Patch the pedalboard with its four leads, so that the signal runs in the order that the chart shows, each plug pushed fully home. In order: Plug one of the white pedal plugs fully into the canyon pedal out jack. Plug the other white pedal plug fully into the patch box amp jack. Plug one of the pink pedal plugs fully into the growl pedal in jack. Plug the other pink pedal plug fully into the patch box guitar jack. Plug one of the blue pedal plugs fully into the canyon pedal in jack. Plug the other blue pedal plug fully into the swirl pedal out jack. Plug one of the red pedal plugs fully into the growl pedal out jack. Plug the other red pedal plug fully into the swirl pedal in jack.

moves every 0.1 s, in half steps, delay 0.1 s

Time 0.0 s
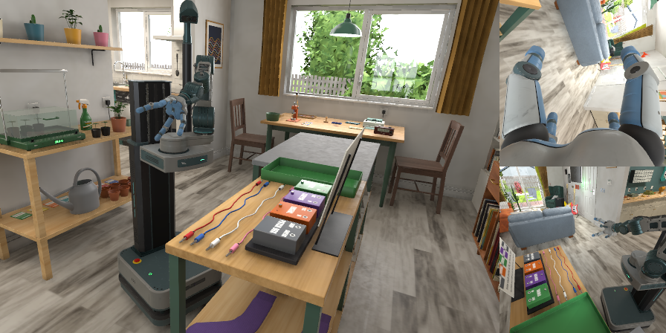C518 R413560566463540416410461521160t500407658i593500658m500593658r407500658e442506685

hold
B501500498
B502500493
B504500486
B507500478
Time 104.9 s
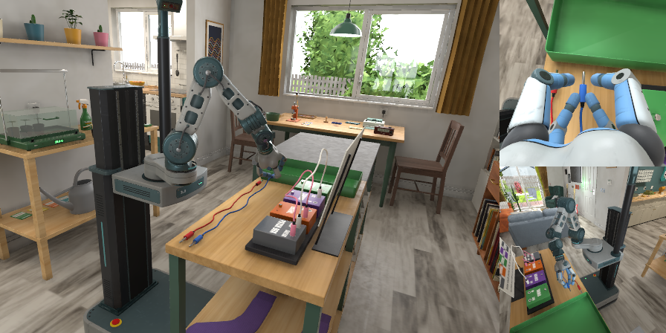C518 R530608573527579555552536422033t500467657i532500658m500519657r481500657e463508524

R519470449470478493500
R520474451468480492500
R519476456468480492500
R516478458467480493500
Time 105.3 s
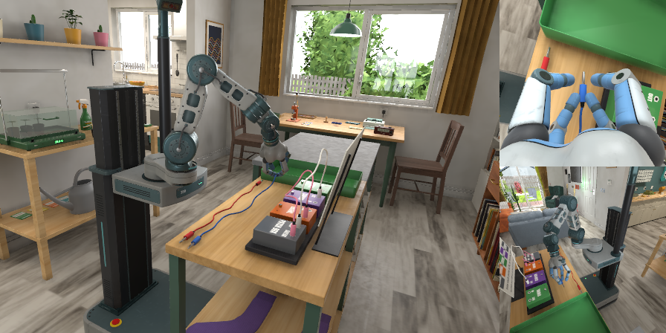C518 R534603562525588540565515426033t500467657i532500658m500519657r481500657e459507524

R515480460467478493500
R514480462467478493500
R513482464468480492500
R512484466468480492500
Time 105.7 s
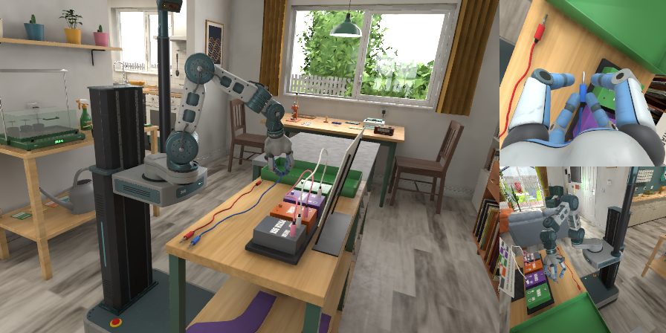C518 R537598553525594522576495436033t500467657i532500658m500519657r481500657e457506525

R512486466468480492500
R513486468467478493500
R511488467467480493500
R511490467468480492500
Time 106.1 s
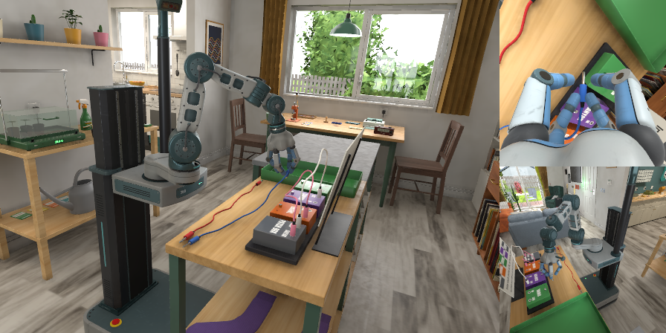C518 R539596545528596504585478452033t500467657i532500658m500519657r481500657e456506528

R511492467466478491500
R511494467466478491500
R511494467468480492500
R511496467467480493500
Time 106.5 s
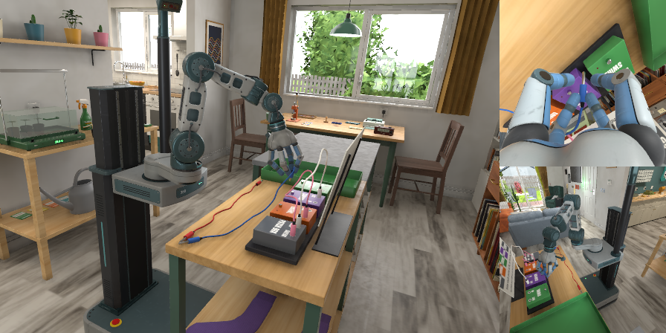C518 R542594538535593487589463473033t500467657i532500658m500519657r481500657e455506529

R512498466465480493500
R515498465466480491500
R514500462468480492500
R515502460468480492500
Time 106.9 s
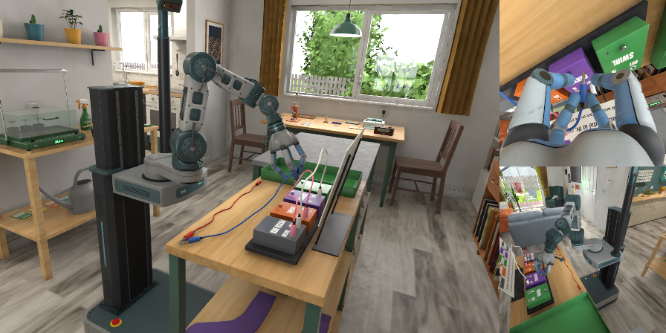C518 R545593531542587473589455493033t500467657i532500658m500519657r481500657e456506531

R518504459468478492500
R521506457468478492500
R527510451468480492500
R535512448473482492500
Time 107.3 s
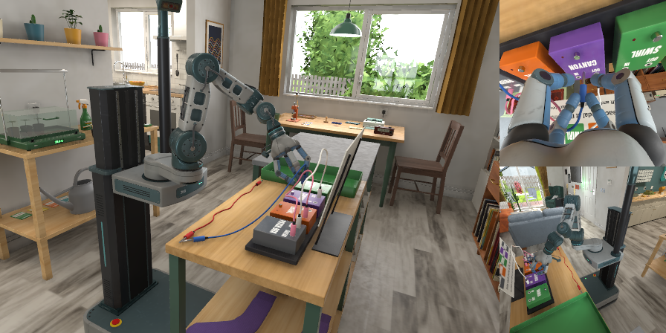C518 R550594519553575460585452522033t500467658i532500658m500519657r481500657e460507533

R541512450482488495500
R543512455
R528508474
hold
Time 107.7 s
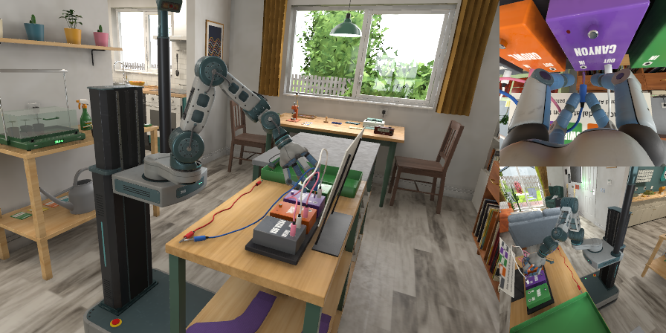C518 R558597510556571457583452530033t500467658i532500658m500519657r481500657e466509532

hold
hold
R501500498
hold
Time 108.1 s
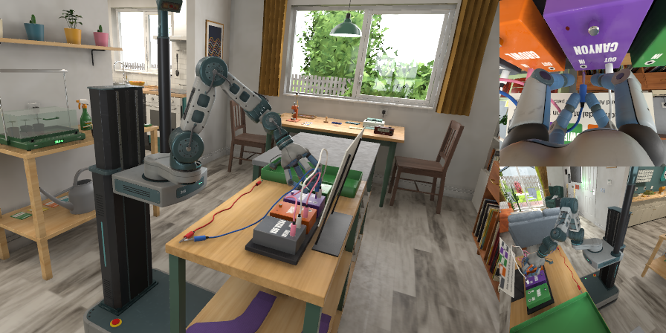C518 R558597510557570457582452530033t500467658i532500658m500519657r481500657e466509532

hold
R500506500497498501500
R500512500496496503500
R500514500
R498512499
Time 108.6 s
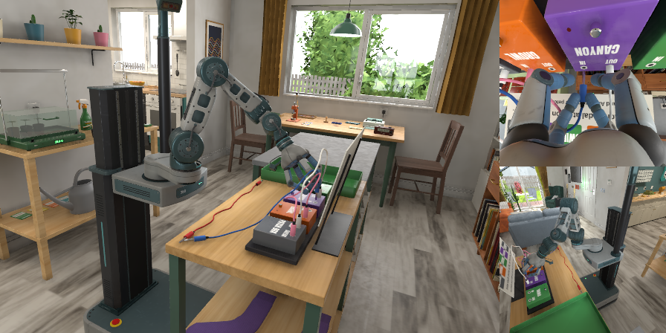C518 R558598510557570457582453532033t500467658i532500658m500519657r481500657e467509532

R500512500
R500514500
hold
hold
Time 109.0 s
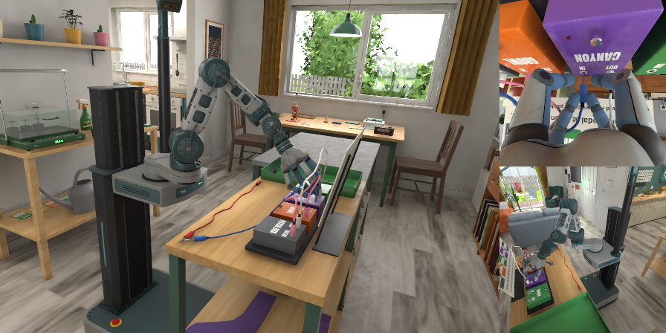C518 R558601510557570457582453532033t500467658i532500658m500519657r481500657e469510533

hold
R500508500
R500514500
R500516500
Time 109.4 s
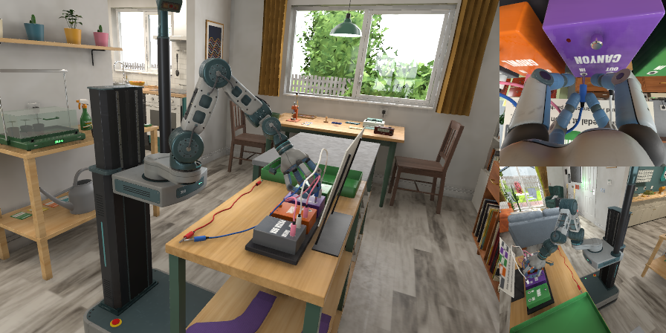C518 R558602510557570457582453532033t500467658i532500658m500519657r481500657e470510533

R499516502
R499514502
R500508500
hold
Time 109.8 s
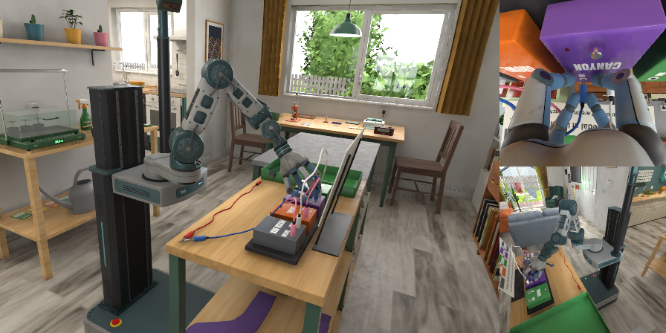C518 R558604511557570457582453532033t500467658i532500658m500519657r481500657e471510534

hold
Rt500502500i498500500m500506499r494500499
Ri497500500m500507499r493500499
Ri496500500m500507499r493500499
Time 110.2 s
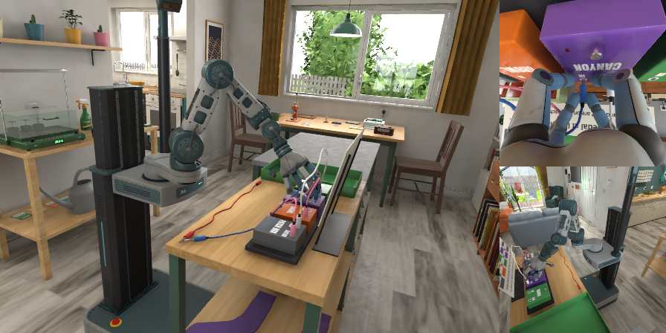C518 R558605511557570457582453532034t500468657i531500657m500521657r479500657e471511534

Ri497500500m500507499r493500499
Ri499500500m500507501r493500501
Ri501500500m500504501r496500501
Ri502500500
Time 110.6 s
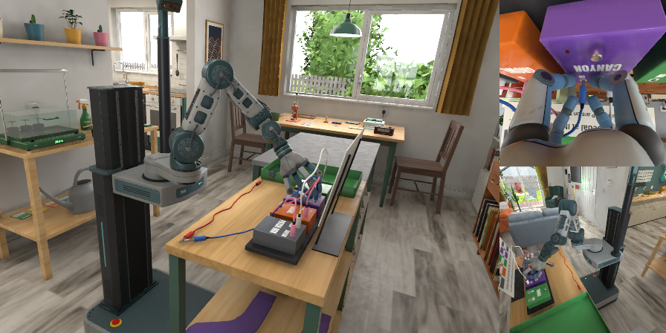C518 R558605510557570457582453532041t500469657i528500657m500530656r471500656e471511534

Ri502500500
Rr500500501
Ri501500500
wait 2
R506482497507504504500
R511464492511506508500
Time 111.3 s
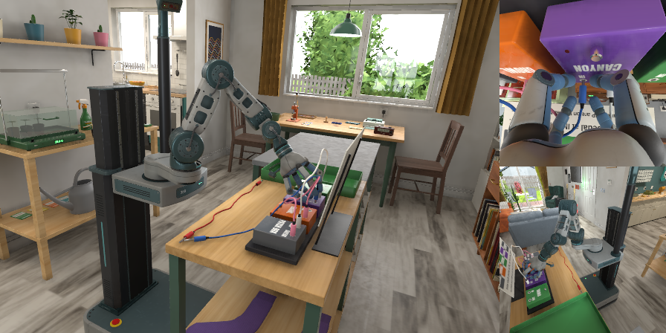C518 R558603510555572458583454530042t500469657i530500657m500530657r470500658e470510533

R514456492515506510500
R514460492516506509500
R508476493
R502490496504502502500
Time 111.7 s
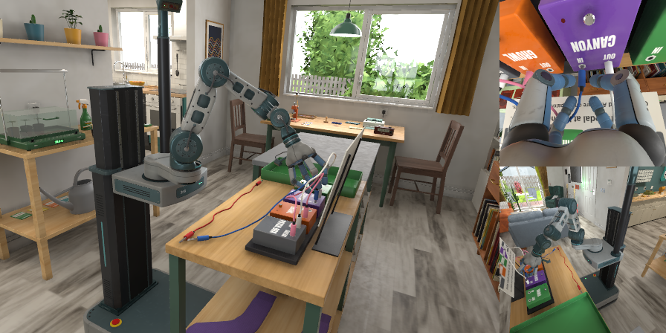C518 R561596509549579463587456523042t500469657i530500657m500530657r470500657e468509530

hold
R500500500
hold
hold
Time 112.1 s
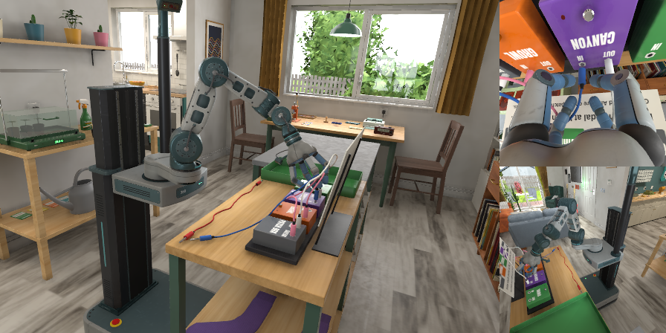C518 R561596509549579463587456522042t500469657i530500657m500530657r471500657e468509530

Rt500509500i492500500m500492500r508500500
Rt500510503i493500501m500493501r507500501
Rt500510502i493500501m500493501r507500501
Rt500513500i493500501m500493501r507500501
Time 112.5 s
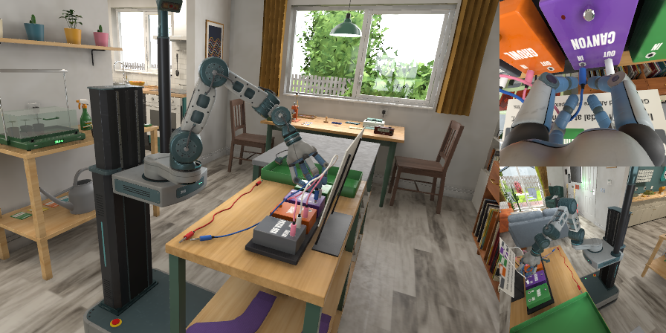C518 R561596509549579463587456522027t500478660i524500658m500524658r477500658e468509530

Rt500512497i493500500m500493500r507500500
Rt500509498i493500500m500493500r507500500
Ri492500500m500493500r508500499
Rt500503499i492500499m500492500r507500499
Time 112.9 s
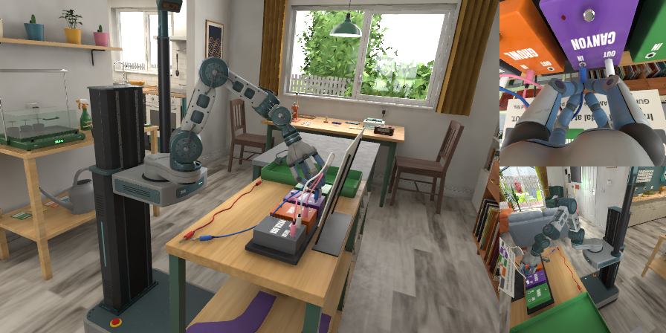C518 R560596509549579463587456522008t500489658i516500659m500516658r485500658e468509530

Rt500504498m500493499
Rt500505498
Rt500503499i496500499
Rt500501500i493500498
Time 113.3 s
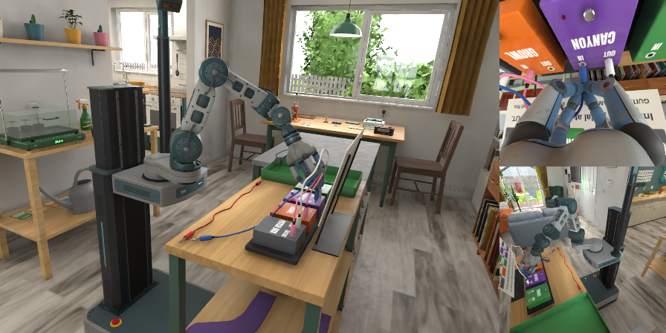C518 R561595509549579463587456522004t500490658i513500659m500513659r486500659e468509530

Ri490500496
R500506500i488500495
R499512502i486500493
R500520500t500501499
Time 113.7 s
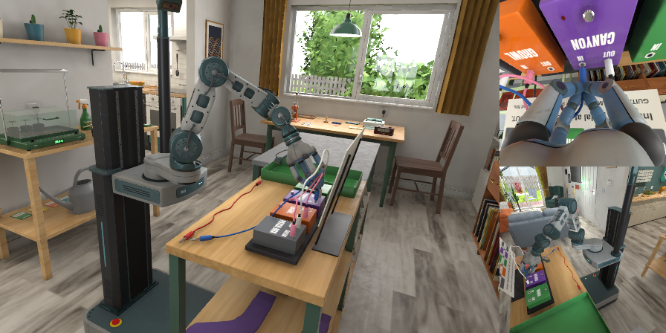C518 R560596509549579463587456522004t500490658i511500659m500513659r486500659e468509530

R500526500t500500499i488500493
R502528496t500501498i491500494
R502530496i494500496r506500498
R500534496i499500499m500495498r509500496
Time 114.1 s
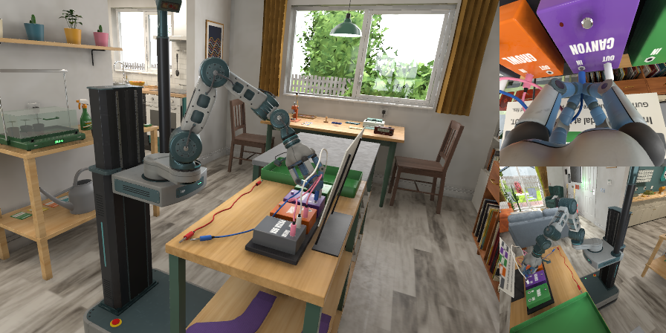C518 R560598510550578463587455522005t500490657i507500656m500513659r484500660e469509530

R500536496t500501500i501500501m500491497r514500494
R503526495t500502500i502500501m500488495r515500493
R502516496t500502500m500486494r516500493
Rt500503500i502500501m500484492r516500491
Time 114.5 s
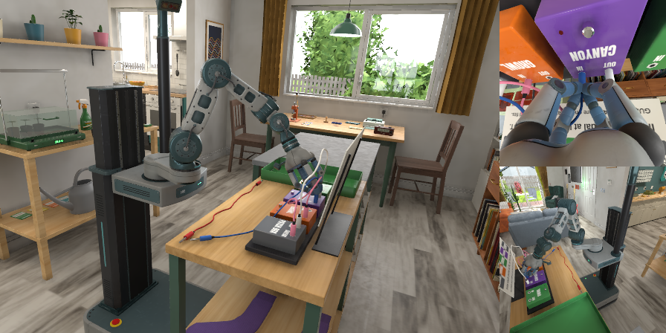C518 R560601509550578463587455522005t500489657i509500657m500513659r485500660e470510531

Rt500504500i503500502m500483491r517500491
hold
R502518496t500502499i500500501m500496497r507500497
R503520495m500493496r512500495
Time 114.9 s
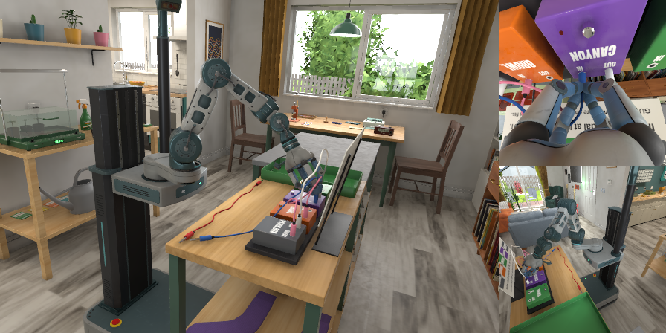C518 R560601509550578463587455522005t500489658i511500658m500513659r485500660e470510531

R503520495t500503497m500489494r515500494
Rt500503497i497500499m500485492r515500493
Rt500503498i496500498m500484492r517500491
Ri495500498
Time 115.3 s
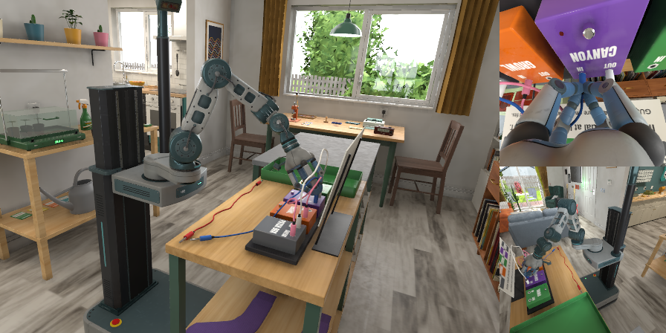C518 R560601509550578463587455522004t500490656i511500658m500514659r486500660e470510531

hold
R504508497
R502500496
R502496496
R504496497
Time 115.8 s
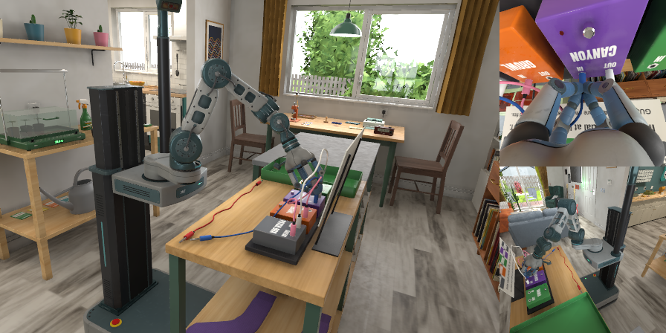C518 R560601509549579463587456522005t500490657i511500658m500514659r486500659e470510530

R504496497t500501501i497500498m500493497r508500496
Rt500501502i496500497m500490496r512500494
Rt500501503i494500497m500488496r516500492
Ri492500496r517500491
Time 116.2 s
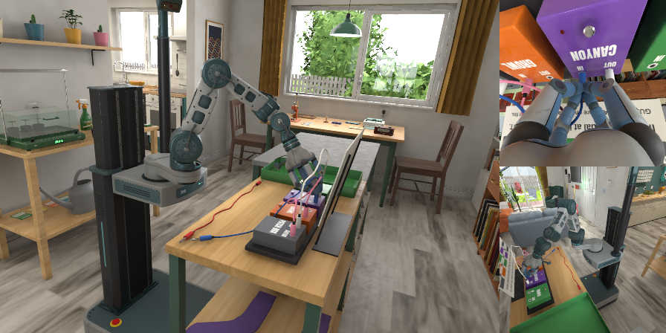C518 R560601509549579463587457522004t500490658i511500658m500514659r486500660e470510530

Rt500495499i504500500m500501498r499500498
R504498497t500481498i515500499m500513496r488500496
R501496498t500479498m500516496r486500496
R494488503t500484498i510500500m500513498r486500497
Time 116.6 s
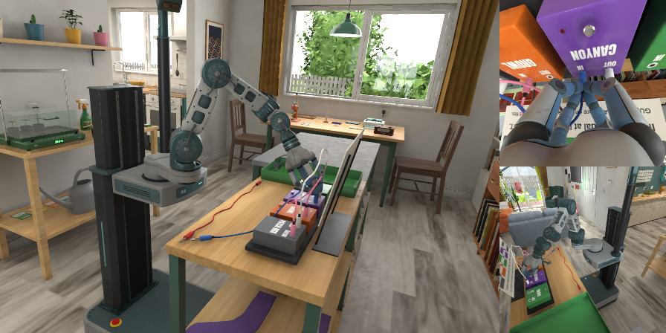C518 R560600509549579463587456522020t500480658i518500658m500519657r481500658e470510530

R485478510t500497500m500504500r490500498
R477464517t500503500m500499501
R465452522499498502500t500504501r497500500
R440454515502494513500r501500502
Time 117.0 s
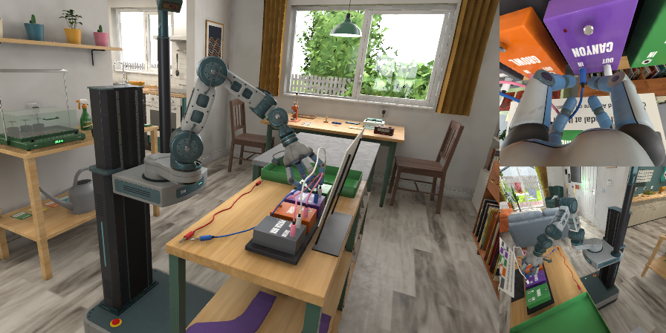C518 R556594512549579463587456522035t500473657i525500658m500526657r469500655e462507530

R417464505504488525500r505500502
R409478487505484532500
R414488474504482534500r504500501
R422494467506482535500
